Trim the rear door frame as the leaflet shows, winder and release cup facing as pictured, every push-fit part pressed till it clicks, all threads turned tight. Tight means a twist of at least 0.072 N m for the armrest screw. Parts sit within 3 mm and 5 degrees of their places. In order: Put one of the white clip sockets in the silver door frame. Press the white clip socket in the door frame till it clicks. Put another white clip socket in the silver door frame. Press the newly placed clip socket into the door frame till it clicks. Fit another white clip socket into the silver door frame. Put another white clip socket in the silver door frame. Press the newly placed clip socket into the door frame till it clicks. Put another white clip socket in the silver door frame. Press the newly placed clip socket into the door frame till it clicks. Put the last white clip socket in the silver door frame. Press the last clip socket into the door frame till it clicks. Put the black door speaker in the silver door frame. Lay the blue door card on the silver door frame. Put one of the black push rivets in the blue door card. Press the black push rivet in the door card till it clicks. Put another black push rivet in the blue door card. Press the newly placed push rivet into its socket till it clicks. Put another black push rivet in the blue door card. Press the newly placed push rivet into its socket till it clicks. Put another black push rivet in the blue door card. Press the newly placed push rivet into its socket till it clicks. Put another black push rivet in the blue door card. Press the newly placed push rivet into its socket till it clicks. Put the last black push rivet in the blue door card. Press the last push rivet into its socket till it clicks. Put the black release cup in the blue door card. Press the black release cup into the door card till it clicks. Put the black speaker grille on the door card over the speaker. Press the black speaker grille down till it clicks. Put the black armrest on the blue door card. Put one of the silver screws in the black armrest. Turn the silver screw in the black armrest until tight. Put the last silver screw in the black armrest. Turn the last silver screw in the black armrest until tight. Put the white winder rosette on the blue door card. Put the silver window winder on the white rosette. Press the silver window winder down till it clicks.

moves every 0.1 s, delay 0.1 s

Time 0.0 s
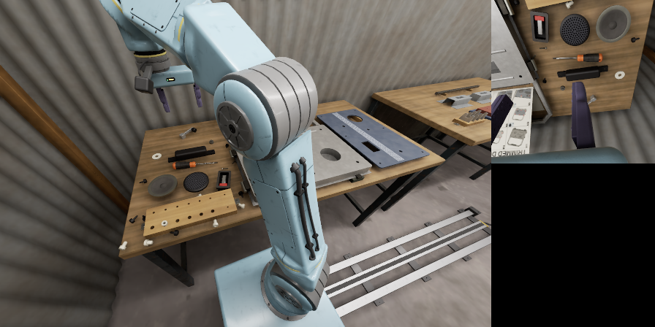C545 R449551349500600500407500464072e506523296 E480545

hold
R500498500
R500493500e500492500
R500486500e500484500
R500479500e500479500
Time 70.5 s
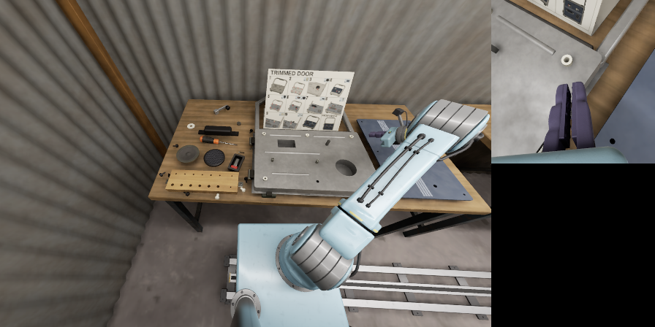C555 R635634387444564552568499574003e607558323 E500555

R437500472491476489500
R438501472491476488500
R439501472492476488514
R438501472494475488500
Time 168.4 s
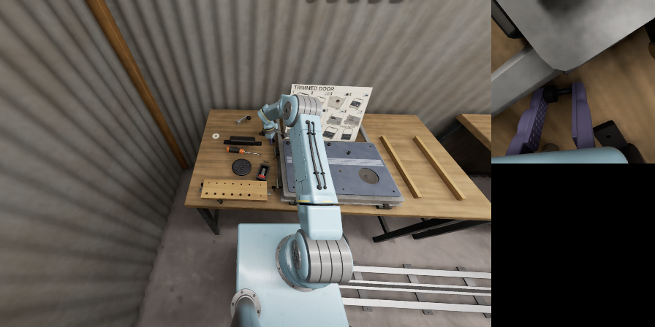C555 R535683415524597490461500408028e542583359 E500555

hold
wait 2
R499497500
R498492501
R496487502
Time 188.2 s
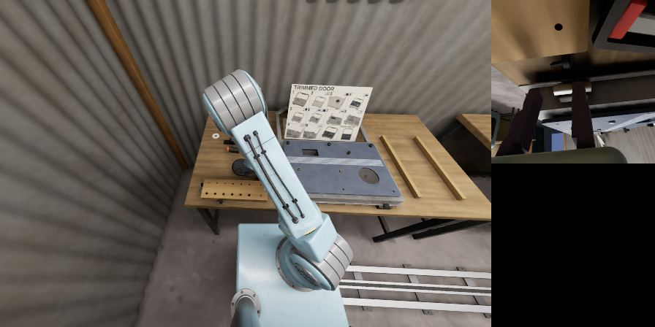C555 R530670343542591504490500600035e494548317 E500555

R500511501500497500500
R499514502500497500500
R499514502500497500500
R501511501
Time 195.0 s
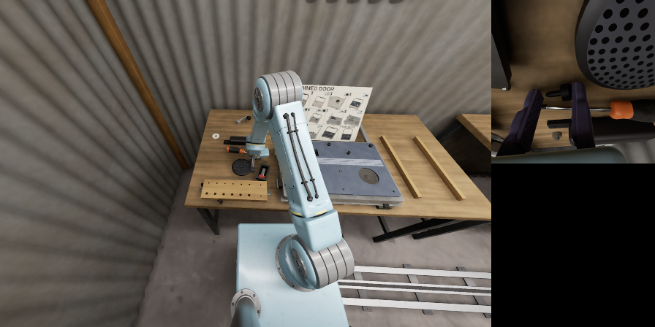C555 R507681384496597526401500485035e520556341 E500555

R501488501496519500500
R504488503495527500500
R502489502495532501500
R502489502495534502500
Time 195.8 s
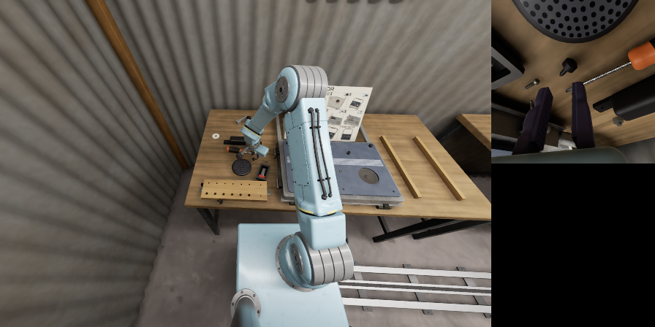C555 R508671385508599511420500560024e532554343 E500555

R501489502496533505500
R502490502497533505500
R501492503498531505500
R500498503499524504500
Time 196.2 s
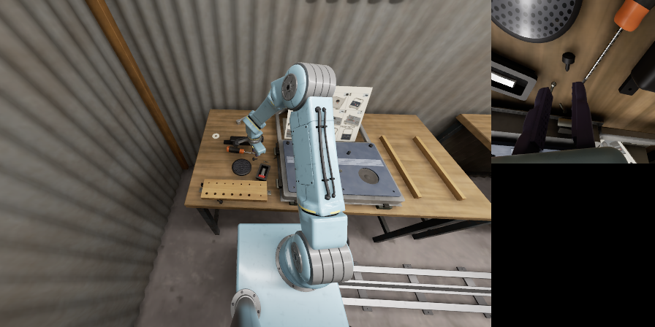C555 R509666386503600502465500594024e535552342 E500555

R501505502499517503500
R501511501499510501500
R500512500
R499508499500500500500
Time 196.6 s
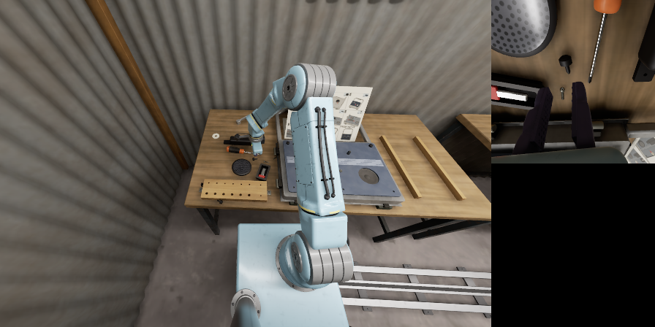C555 R509669387500600500487500599024e534555344 E500555

hold
hold
hold
R499505501501500494500
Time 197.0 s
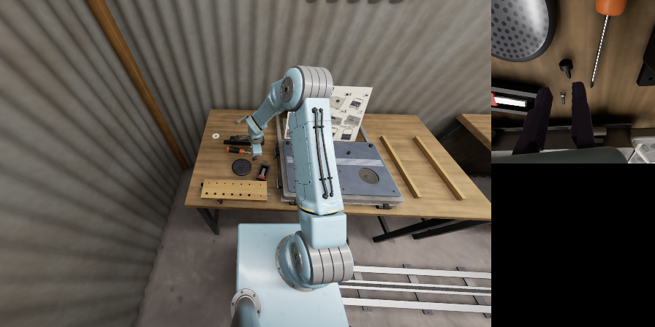C555 R509670387500600500487500599024e534555344 E500555

R498509501502500486500e466507499
R495514500502500478500e450514498
R496516500502500474500
R495512501503500478500
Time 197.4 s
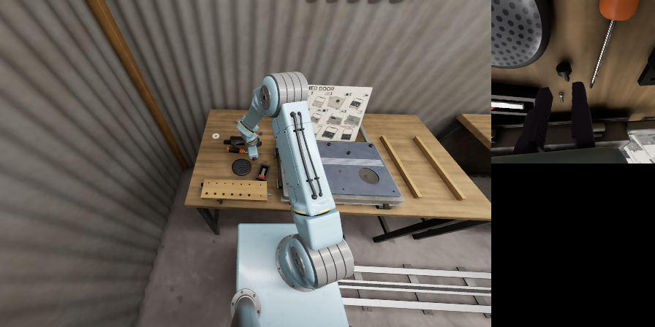C555 R508675387528596503487501599024e515561343 E500555

R496508500502500485500
R499506499501500492500
R500506500
R500508500
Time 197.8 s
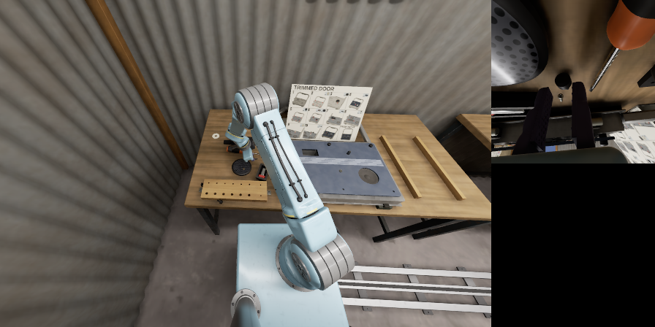C555 R507678387541591505487500599024e505565341 E500555

R500510500
R499510500
R500507500
R500503500
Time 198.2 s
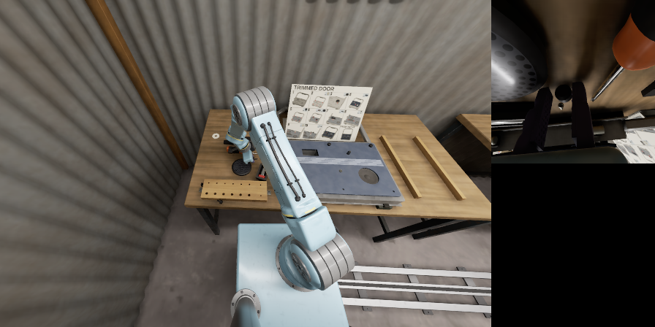C555 R507682387541591505487500599024e504568342 E500555

R500501500500500500477
hold
hold
hold
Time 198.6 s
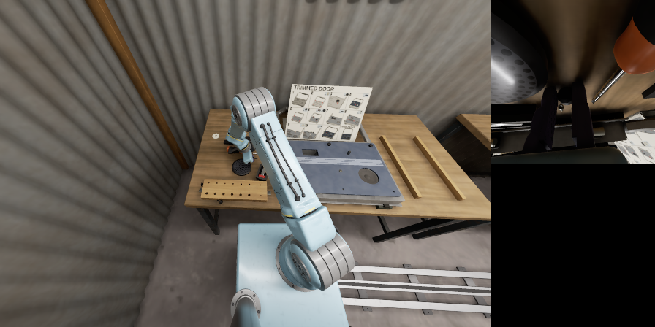C555 R507682387541591505487500599017e504569342 E500555

hold
hold
R500492500
R501481499
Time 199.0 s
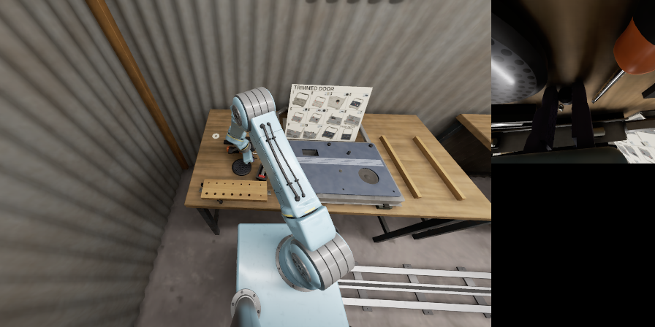C555 R507682387541591505487500599016e504569342 E500555

R506468495500499504500
R513460490499498508500
R523453485498497514500
R528453479497496518500
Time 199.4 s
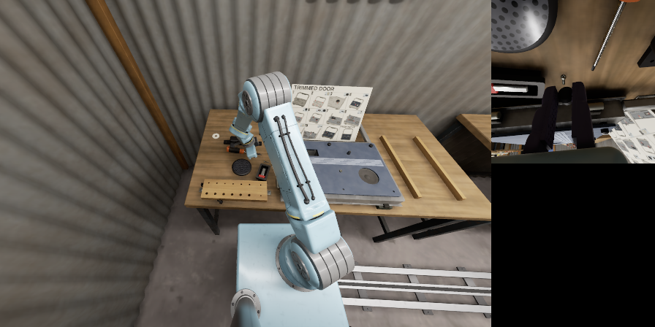C555 R513665383530595505484500599016e517551336 E500555

R532456477496495521500
R531463476496494523500e565464473
R528475478495494524500e558476477
R524484480495495523500e554488485
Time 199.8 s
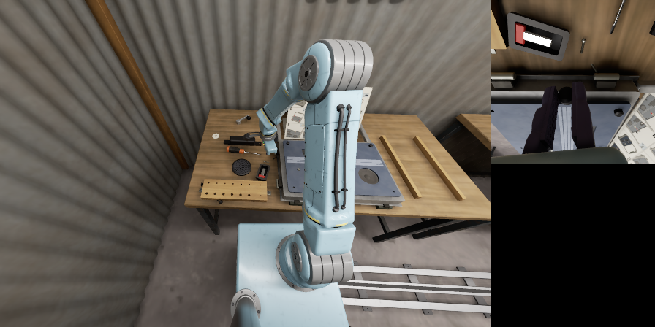C555 R526649374498600500476500597016e544535326 E500555

R524490482494495523500e554495489
R524494480493494524500e553502493
R523498480492493525500e551509497
R526499479491493527500e549514500
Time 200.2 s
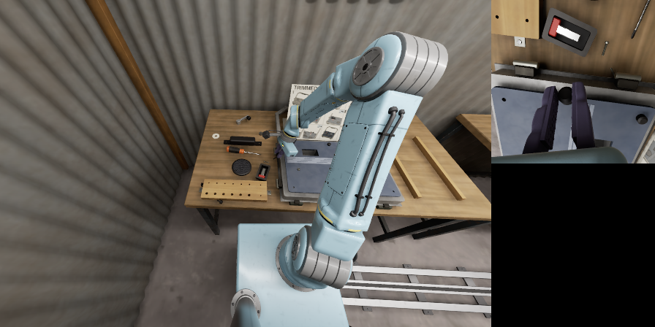C555 R536646365465593487468501595016e566535323 E500555

R530499475490493529500e553520501
R533500473490493529500e558526500
R536502472490493528500
R538505470489493526500
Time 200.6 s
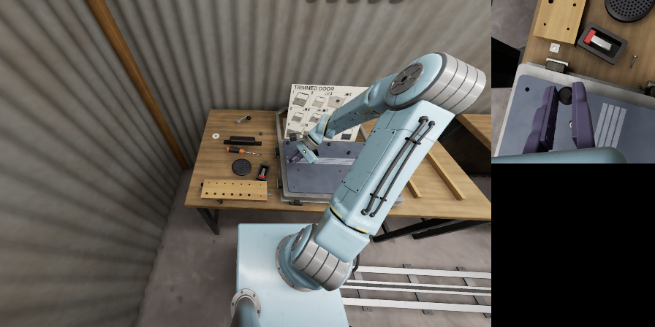C555 R550646354433568469458500591016e590545323 E500555

R535508471489494522500
R524513474491495517500
R509518479494497511500
R496519486497498506500
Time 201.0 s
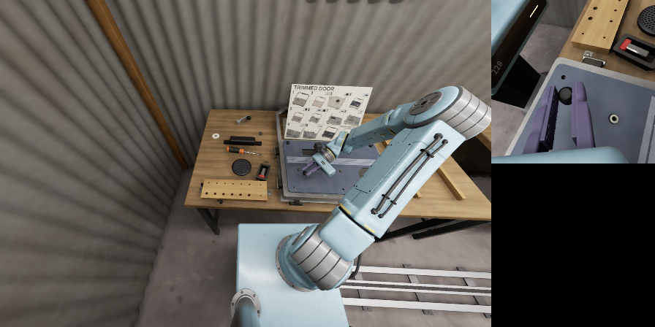C555 R561651343421544457452500588016e606559323 E500555

R491517491
R493511495
hold
hold
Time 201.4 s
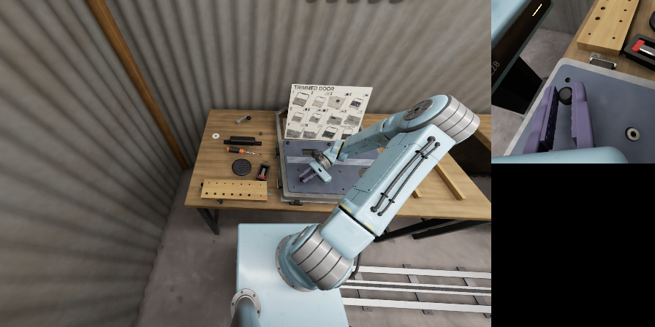C555 R558655341421542455451500587016e608563326 E500555

hold
R496501497
R492502494
R486503491
R484504489
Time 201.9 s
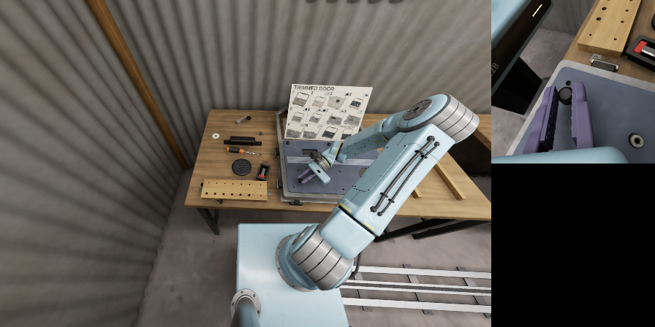C555 R556656339421542456451500587016e607562326 E500555

R487503491
R491503494
R496504497
R499507499
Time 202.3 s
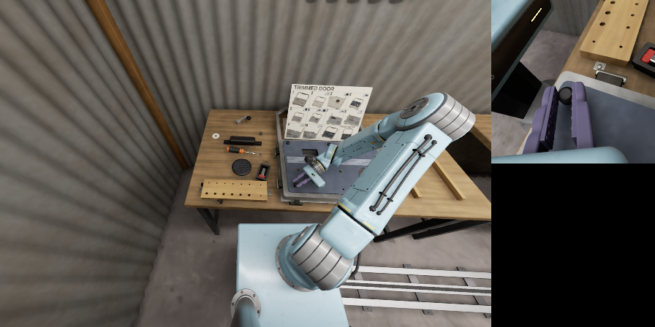C555 R551657335421542456451500587016e606562327 E500555

R500510500
R499512500
R500510500
R500506499
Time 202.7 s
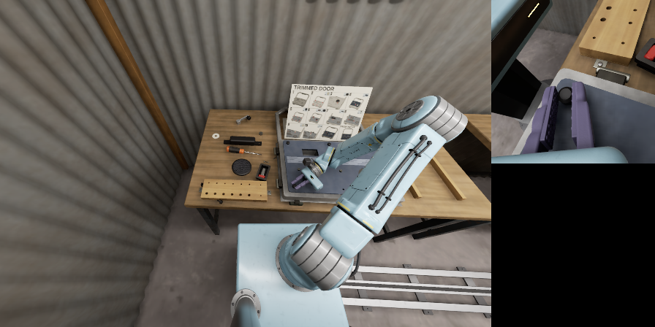C555 R551662335421542455451500587016e607567329 E500555

R500503499
hold
hold
R500503499500500500510
R500503499500500500507
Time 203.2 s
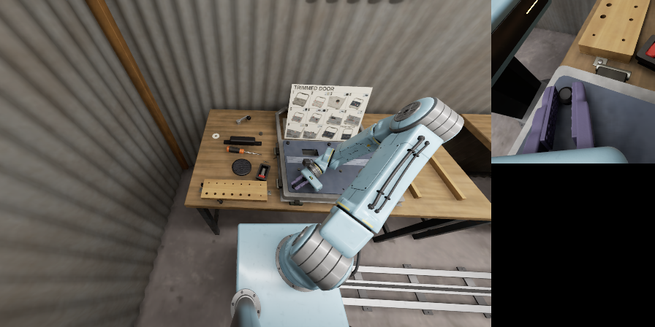C555 R551662335421542455451500587016e607567330 E500555

hold
R500502499
R499498500501500499500
R498490500502500496500e494484494
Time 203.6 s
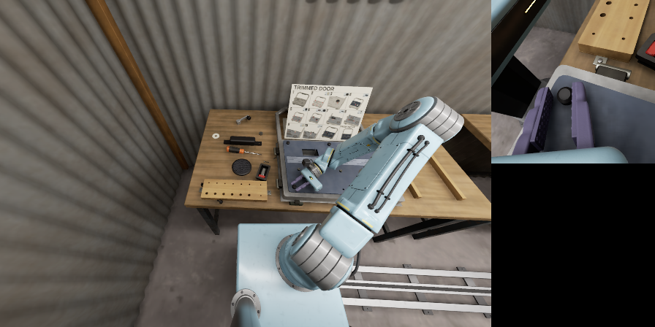C555 R551663335421543456451500587023e606566329 E500555

R498486500503499495484e492480492
R500490501
R500498501
R500504500
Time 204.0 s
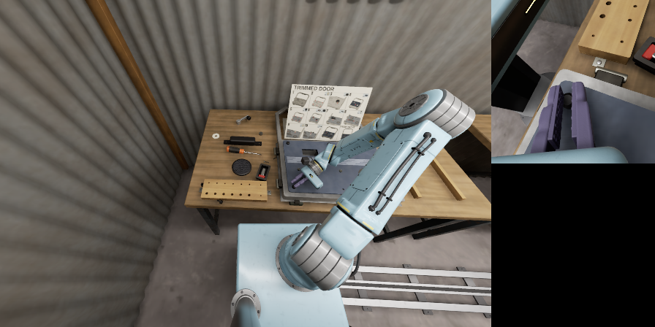C555 R550659335424549457450500587005e604560327 E500555

R500507500
R500508500
R500507500
R501508500
